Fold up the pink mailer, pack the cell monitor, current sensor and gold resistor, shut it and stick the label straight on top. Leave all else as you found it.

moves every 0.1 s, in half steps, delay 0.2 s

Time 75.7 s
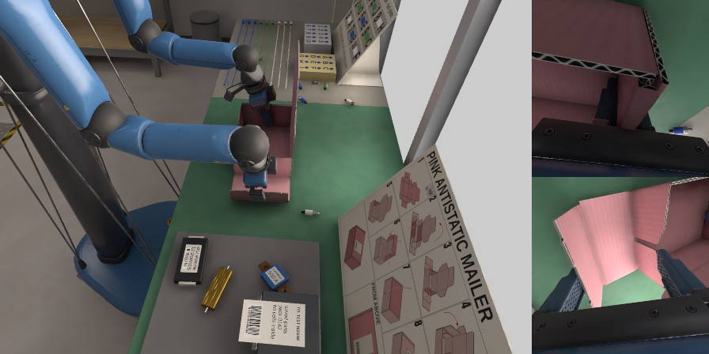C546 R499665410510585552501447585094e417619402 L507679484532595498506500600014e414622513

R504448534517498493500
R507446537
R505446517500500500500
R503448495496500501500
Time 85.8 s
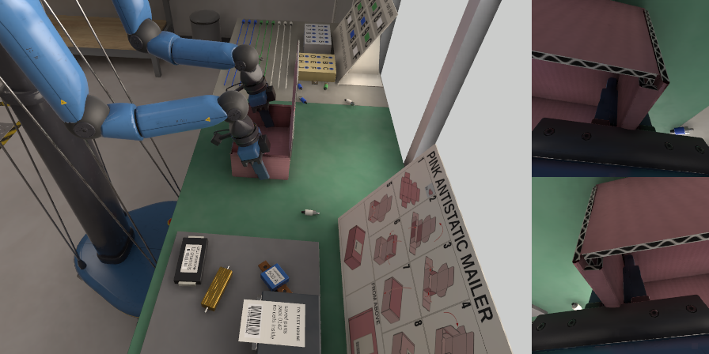C546 R502679426533594497507500600014e406622413 L507679484532595498507500600014e414622512

hold
R500534502500498498540 L500518502499498496523
R500528500500500498540 L500514502
R500518500499500496540 L500510500
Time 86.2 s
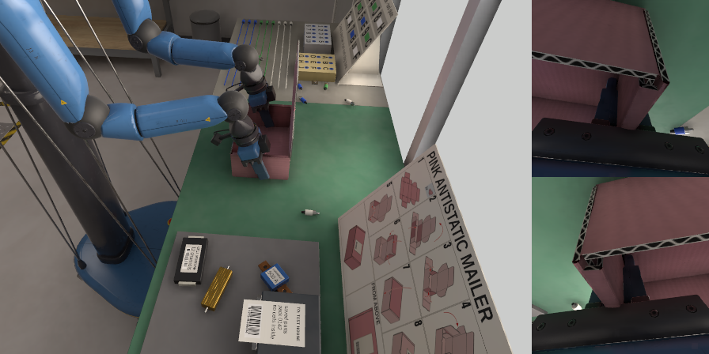C546 R502679426533594497507500600013e406622413 L507679484532595498507500600014e414622512

R500512500499500496540 L500506500499500494500
R500504500499500494540 L500500500
R498494498499502494540 L498494500
R490468500500502498531 L492470501
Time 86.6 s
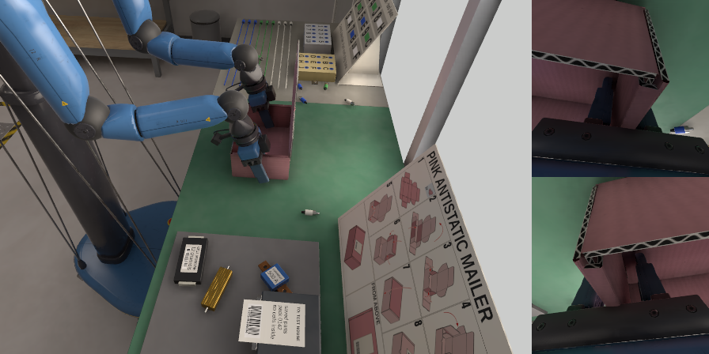C546 R503679426534594497507500600053e404622413 L507679484533594498507500600036e413622513

R484442501 L488442500500502498500
R482428499 L482428501
R479428498500500498500 L480426503500500498500
R479428498499500496500 L481426507499500496500
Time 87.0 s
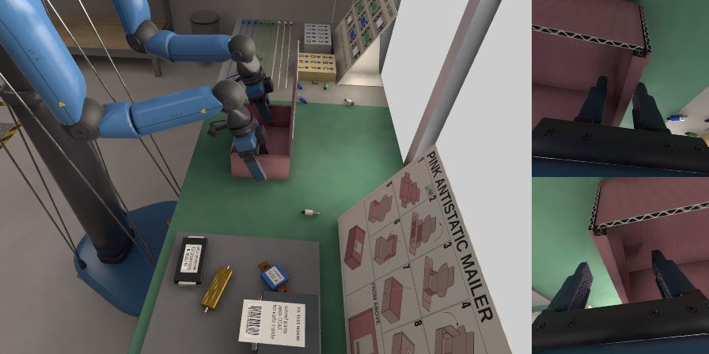C546 R500668426535594497508500600084e401622412 L504668484534594497508500600037e410622514

R480432489 L484428511499504494500
R482454456500500502500 L492440526496522491500
R486478421501500506500 L503450540493542485500
R487490407501500508500 L510454545491552481500
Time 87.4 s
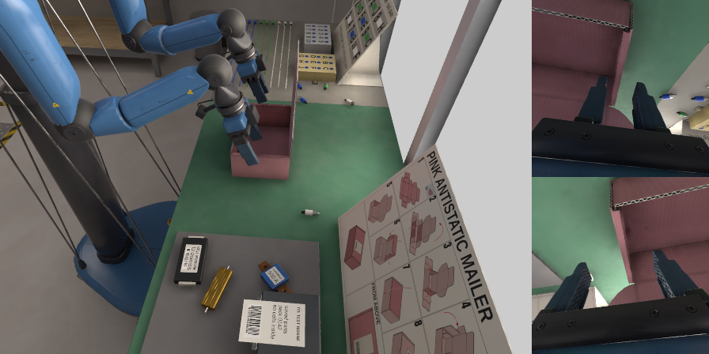C546 R495654422536593497508500600084e399623411 L501652487539592493515501599037e406623515

R485492407502504510500 L510454545491554481500
R475498415506528509500 L508454545493552483500
R462508423511552506500 L508456543493552483500
R453512429513564506500 L514460534493550485500
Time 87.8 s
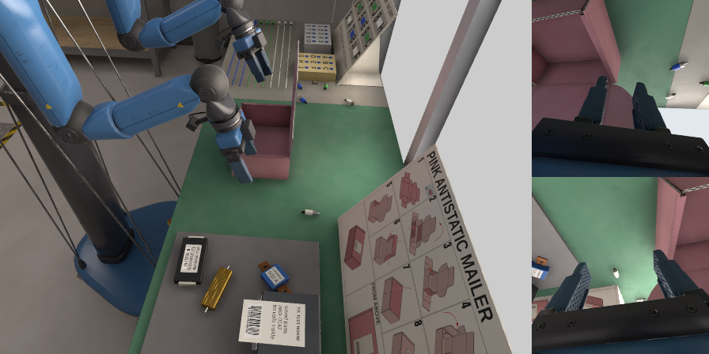C546 R491652402530595497516498599084e399623410 L503642497543585470553503585037e404623518

R451510431513566506500 L523464524494548487500
R453510431513566506500 L539470511494548491500
R455512429513564506500 L553474501497548494500
R455512429514564508500 L560476493497546496500
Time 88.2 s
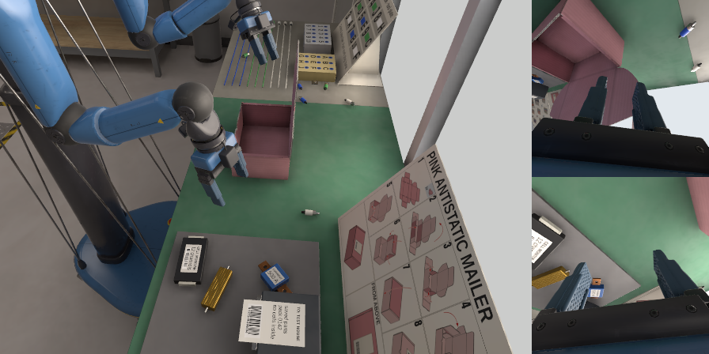C546 R481654386524597495561489578084e394623409 L508634503536579450581500558037e416621520

R455512431514564508500 L563480487497544496500
R455510431513566506500 L565480486497542496500
R454510433513566506500 L559480488498540498500
R454510433513564506500 L533488492500524498500
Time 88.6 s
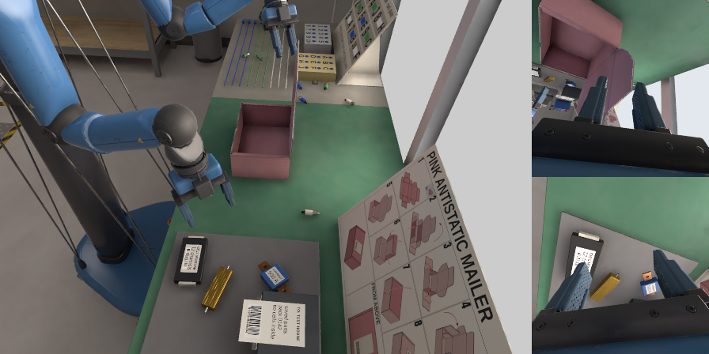C546 R471656371517599496592486538084e394623409 L522629500518577439596499527037e438614524

R456510437513558506500 L510496498
R473506460509536503500 L498498500500500500500
R490500488502512502500
hold
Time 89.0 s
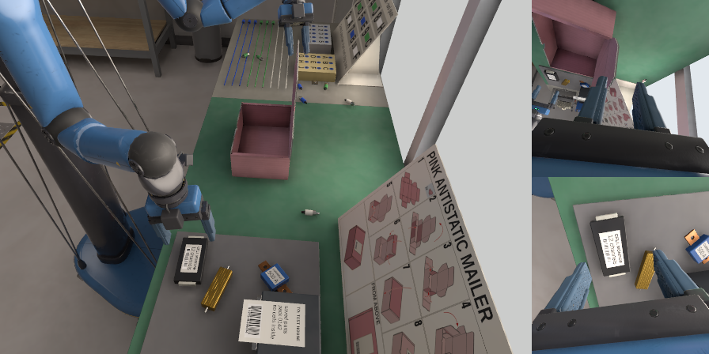C546 R462658358513599500599487497084e395623407 L526627499511577437599499516037e445610525

L500502502
hold
hold
L498498498
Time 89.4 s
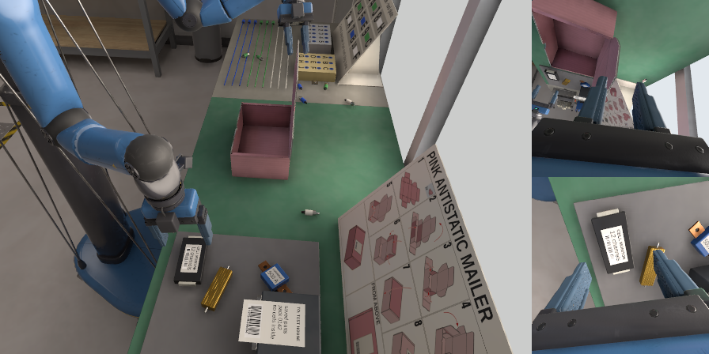C546 R462658358512599499599488497084e396623406 L526627499511577437599499516037e445610525

R498498500 L494496501
hold
hold
L500500500
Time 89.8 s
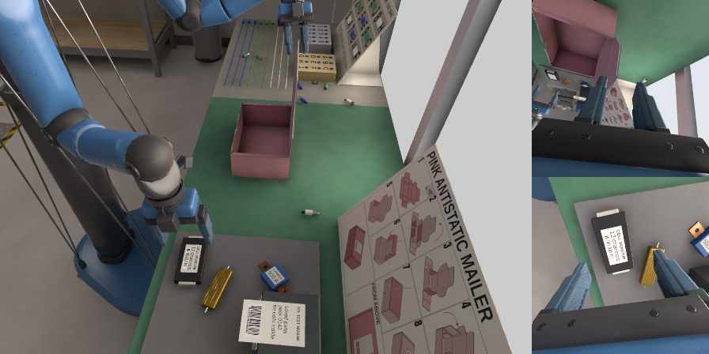C546 R462658358512599499599488497084e396623407 L525627500511577437599499516037e445610525

hold
R500504500
R498520500500500502500
R498538500499500506500
R498552500500500510500
